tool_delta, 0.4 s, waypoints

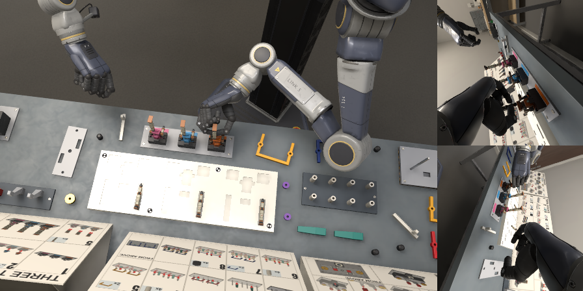R -305 889 477, -27 81 -51, 86 -3 -50, 19, tips 16 23 107, 17 71 108, 6 44 74, -10 40 66, -21 39 60. L 10 932 377, -6 45 -89, 100 1 -6, 0, tips 17 -35 107, 19 -54 108, 7 -45 66, -10 -42 59, -21 -40 53. Base. Camera 1006, 2 93 36, 100 -2 0

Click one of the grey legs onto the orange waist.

R500500500500500500501t500500500i500500500m500500499r500501499l500500500 L495500498500500500501t501496498i500504498m500501500r500500500l500500500 B500500500
